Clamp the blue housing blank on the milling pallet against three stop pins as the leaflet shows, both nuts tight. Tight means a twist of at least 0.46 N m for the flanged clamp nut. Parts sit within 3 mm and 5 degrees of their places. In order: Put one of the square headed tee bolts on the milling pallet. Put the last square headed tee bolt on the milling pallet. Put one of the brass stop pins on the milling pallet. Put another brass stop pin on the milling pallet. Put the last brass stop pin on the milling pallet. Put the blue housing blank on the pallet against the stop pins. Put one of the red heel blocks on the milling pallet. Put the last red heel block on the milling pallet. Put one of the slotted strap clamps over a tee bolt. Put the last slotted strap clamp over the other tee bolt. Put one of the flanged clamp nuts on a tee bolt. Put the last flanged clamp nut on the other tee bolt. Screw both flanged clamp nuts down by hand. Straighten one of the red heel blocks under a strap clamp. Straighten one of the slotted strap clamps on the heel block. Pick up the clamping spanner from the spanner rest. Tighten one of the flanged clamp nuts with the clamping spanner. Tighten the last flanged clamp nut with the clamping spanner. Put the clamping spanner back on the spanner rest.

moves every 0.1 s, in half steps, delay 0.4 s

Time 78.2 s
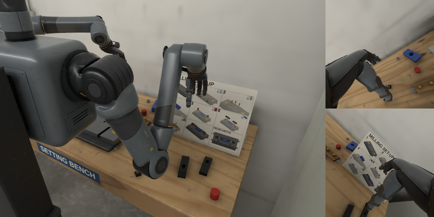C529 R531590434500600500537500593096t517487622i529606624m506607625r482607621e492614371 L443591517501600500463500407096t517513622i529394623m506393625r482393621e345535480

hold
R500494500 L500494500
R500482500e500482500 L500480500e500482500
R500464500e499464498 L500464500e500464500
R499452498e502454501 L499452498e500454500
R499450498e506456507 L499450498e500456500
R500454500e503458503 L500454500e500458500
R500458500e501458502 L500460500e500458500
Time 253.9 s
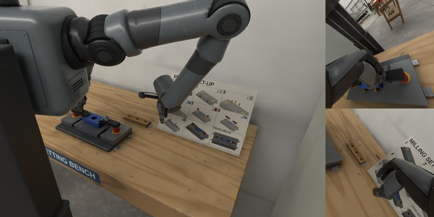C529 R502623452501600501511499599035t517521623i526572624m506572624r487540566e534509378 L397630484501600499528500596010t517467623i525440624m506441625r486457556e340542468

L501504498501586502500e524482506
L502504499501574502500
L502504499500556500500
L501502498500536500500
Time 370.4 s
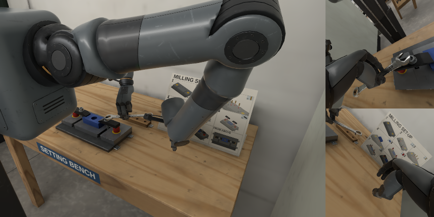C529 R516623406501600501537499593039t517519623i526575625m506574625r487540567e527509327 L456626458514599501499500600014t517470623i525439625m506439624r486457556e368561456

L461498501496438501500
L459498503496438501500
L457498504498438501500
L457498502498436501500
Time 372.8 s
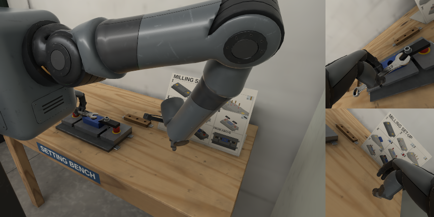C529 R515623406501600501537499593039t517519623i526575625m506574625r487540567e527509327 L401624463499600503479503402014t517470623i525439625m506439624r486457556e317589396

L457502502500436500500e546522479
L451504503500438500500e540518480
L443514504500454500500e517506479
L441522504500472500500e492496477
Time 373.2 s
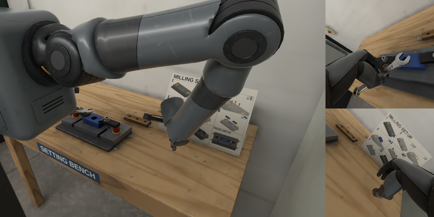C529 R515623406501600501537499593039t517519623i526575625m506574625r487540567e527509327 L392623464499600503527504404014t517470623i525439625m506439624r486457556e326594389

L459522503500488500500
L484518500
hold
L502502499
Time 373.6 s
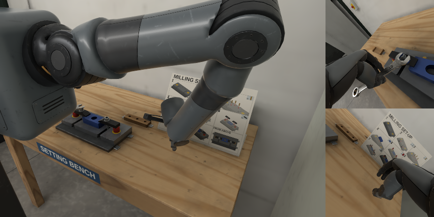C529 R515623406501600501537499593039t517519623i526575625m506574625r487540567e527509327 L380625465499600503562503421014t517470623i525439625m506439624r486457556e329595384

hold
hold
L510508497497492503500
L520516496497484503500
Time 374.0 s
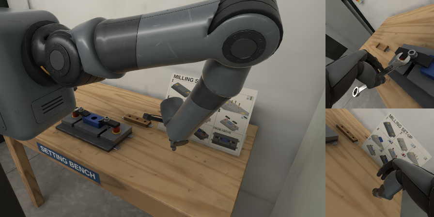C529 R515623406501600501537499593039t517519623i526575625m506574625r487540567e527509327 L376629465499600503564503423014t517470623i525439625m506439624r486457556e328595383

L521512502497488503500
L517506508498494501500
L511502509
L505500511
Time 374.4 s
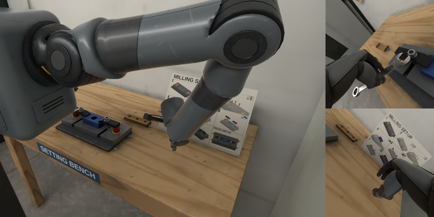C529 R515623406501600501537499593039t517519623i526575625m506574625r487540567e527509327 L378630465498600502567503426014t517470623i525439625m506439624r486457556e332596384

L502498508500500500500
hold
hold
L503498503
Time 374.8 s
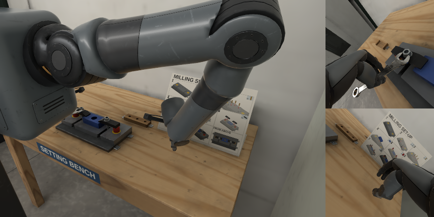C529 R515623406501600501537499593039t517519623i526575625m506574625r487540567e527509327 L381632466497600501570503429014t517470623i525439625m506439624r486457556e336598386

L505498509
L505498511
L505500511500502500500
L499500513500510500500
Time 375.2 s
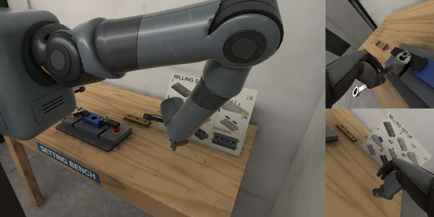C529 R515623406501600501537499593039t517519623i526575625m506574625r487540567e527509327 L381632467497600501570503429014t517470623i525439625m506439624r486457556e336598387

L491498513500520500500
L484498517500532500500
L480498524500542500500e436476508
L480498531500548500500
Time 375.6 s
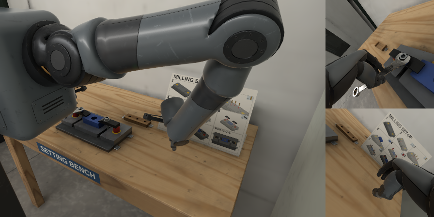C529 R515623406501600501537499593039t517519623i526575625m506574625r487540567e527509327 L382632470497600501569503428014t517470623i525439625m506439624r486457556e337598389

L482498532500548500500
L486500531502548499500
L491498534502548499500
L493498533500548500500
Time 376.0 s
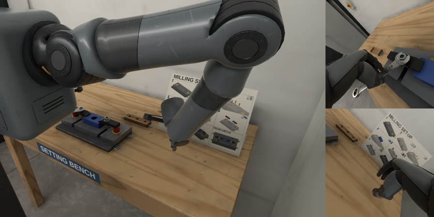C529 R515623406501600501537499593039t517519623i526575625m506574625r487540567e527509327 L379631474497600502548503412014t517469623i525439625m506439624r486457556e325593391

L495498535499548498500e452462530
L500498535499546498500e455460533
L502498537502546499500e463460538
L506498536502548499500
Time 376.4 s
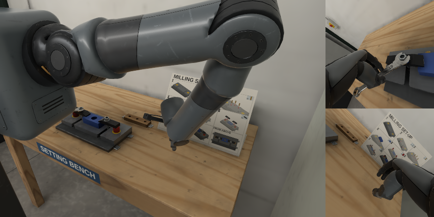C529 R515623406501600501537499593039t517519623i526575625m506574625r487540567e527509327 L376632482497600503513503401014t517469623i525439625m506439624r486457556e314586394

L509498533500548500500
L511498532500548500500
L515498531499546498500
L517498531499546498500i499509497
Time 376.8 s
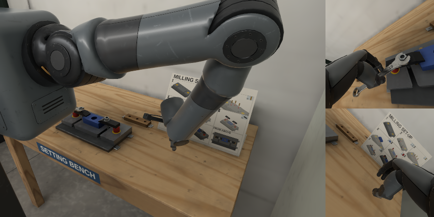C529 R515623406501600501536499593039t517519623i526575625m506574625r487540567e527509327 L377632489499600504477504403014t517469623i525439625m506439624r486457556e305577403

L520498528500548500500
L522498527500548500500
L525498524500546500500
L527498522500546500500
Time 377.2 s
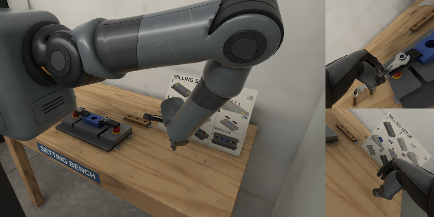C529 R515623406501600501537499593039t517519623i526575625m506574625r487540567e527509327 L380632496501600504444503417014t517469623i525439625m506439624r486457556e301568415

L528498519500546500500
L530498519500548500500
L532498516500548500500
L534498511500548500500
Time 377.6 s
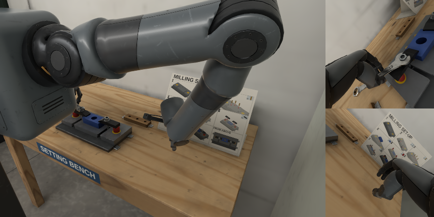C529 R515623406501600501537499593039t517519623i526575625m506574625r487540567e527509327 L385632501501600503418503443014t517470623i525439625m506439624r486457556e303558429

L533498507500546500500
L528498504499538498500
L521498502499528498500
L513498501498516501500
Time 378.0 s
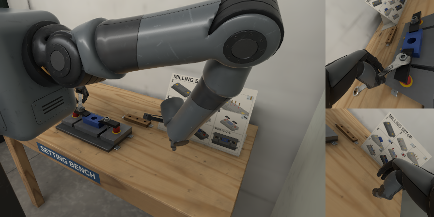C529 R515623406501600501537499593039t517519623i526575625m506574625r487540567e527509327 L391632505503600503403503475014t517470623i525439625m506439624r486457556e311556439

hold
hold
hold
L506500498500506500500
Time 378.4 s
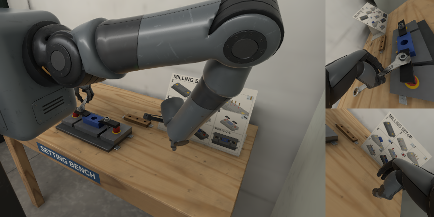C529 R515623406501600501537499593039t517519623i526575625m506574625r487540567e527509327 L397632506505600502400505500014t517470623i525439625m506439624r486457556e317558443

L512498497500512500500
L518498497498520501500
L520500496499526502500
L522500496501528502500
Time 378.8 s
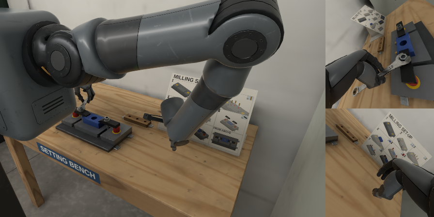C529 R515623406501600501537499593039t517519623i526575625m506574625r487540567e527509327 L397632506504600502400504502014t517470623i525439625m506439624r486457556e318559443

L520498496500526500500
L515498496500522500500
L512498497500516500500
L506498498
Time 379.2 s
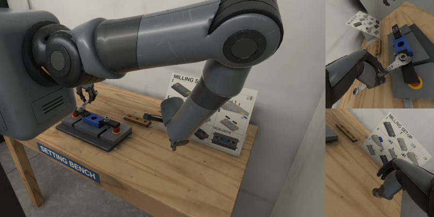C529 R515623406501600501537499593039t517519623i526575625m506574625r487540567e527509327 L401632505504600501402503518014t517470623i525439625m506439624r486457556e324560447

hold
hold
L504498499500506500500
L510498497500512500500
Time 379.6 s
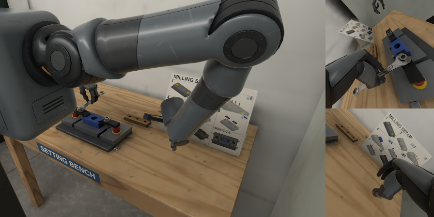C529 R515623406501600501537499593039t517519623i526575625m506574625r487540567e527509327 L404632505504600500405504532014t517470623i525439625m506439624r486457556e328561449

L515498496500518500500
L517500493500524500500
L520500490500526500500
L520498490500526500500
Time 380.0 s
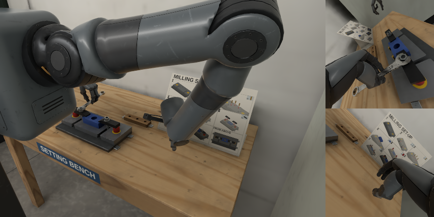C529 R515623406501600501537499593039t517519623i526575625m506574625r487540567e527509327 L404632504504600500407504535014t517470623i525439625m506439624r486457556e329561450

L514498492500522500500
L511498495500516500500
hold
L504498499
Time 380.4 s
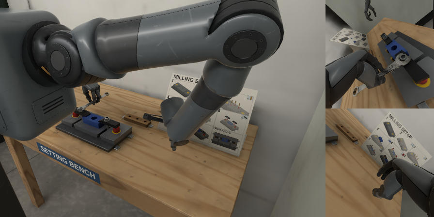C529 R515623406501600501537499593039t517519623i526575625m506574625r487540567e527509327 L408632503504600500414504551014t517470623i525439625m506439624r486457556e336561452

L502498499
hold
L502498499500500500500
L504498499500504500500
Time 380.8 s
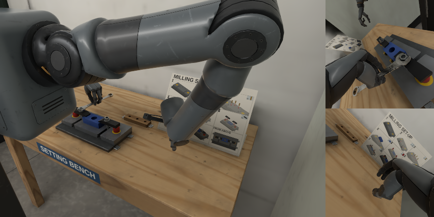C529 R515623406501600501537499593039t517519623i526575625m506574625r487540567e527509327 L410632502504600499420504559014t517470623i525439625m506439624r486457556e338561453

L507498496500510500500
L512500490500518500500
L516500489500522500500
L512498490500520500500
L510496493500514500500
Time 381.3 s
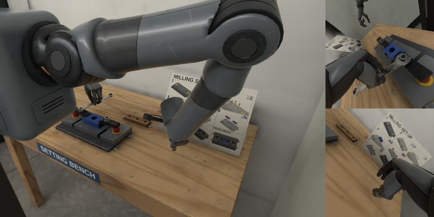C529 R515623406501600501537499593039t517519623i526575625m506574625r487540567e527509327 L410632502504600499421504561014t517470623i525439625m506439624r486457556e339561454

L507498496500508500500
hold
hold
L505498496500504500500
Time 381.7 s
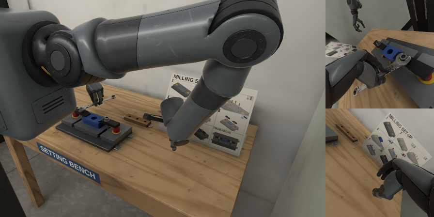C529 R515623406501600501537499593039t517519623i526575625m506574625r487540567e527509327 L412632500504600499431504572014t517470623i525439625m506439624r486457556e344561455

L508498492500510500500
L511498488500518500500e517492508
L513498486500522500500
L511498487500518500500
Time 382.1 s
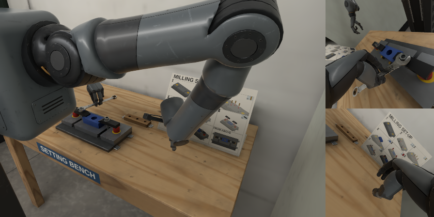C529 R515623406501600501537499593039t517519623i526575625m506574625r487540567e527509327 L413632499504600498433504574014t517470623i525439625m506439624r486457556e344561455

L509498489500514500500
hold
hold
L503498497
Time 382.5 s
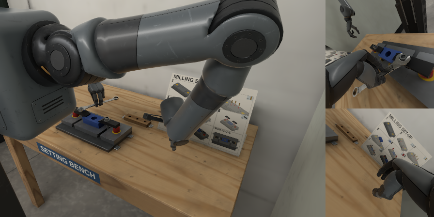C529 R515623407501600501537499593039t517519623i526575625m506574625r487540567e527509327 L414632497504600498443504582014t517470623i525439625m506439624r486457556e348560456

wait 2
L505498495500502500500
L507498494500506500500
L508498492500506500500
L506498492500506500500
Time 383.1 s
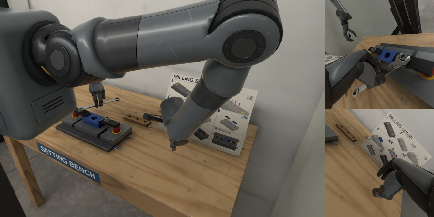C529 R515623407501600501537499593039t517519623i526575625m506574625r487540567e527509327 L415632496504600498447504585014t517470623i525439625m506439624r486457556e349560456

hold
L505498495
hold
hold
